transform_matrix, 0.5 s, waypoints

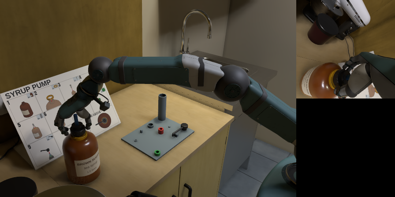R 660 423 997, 16 -21 -97, 56 82 -8, 54, tips 15 12 124, 24 81 126, 6 81 125. Camera -4 781 1500, 61 -64 -48, -72 -69 0
matrix: -0.810 0.565 0.159 0.660 0.532 0.821 -0.206 0.423 -0.247 -0.082 -0.966 0.997; gripper: 0.054; thumb: 0.015 0.012 0.124; index: 0.024 0.081 0.126; middle: 0.006 0.081 0.125

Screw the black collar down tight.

matrix: -0.686 0.106 0.720 0.655 0.010 0.991 -0.135 0.423 -0.727 -0.086 -0.681 0.996; gripper: 0.043; thumb: 0.015 0.017 0.124; index: 0.024 0.075 0.126; middle: 0.006 0.075 0.125
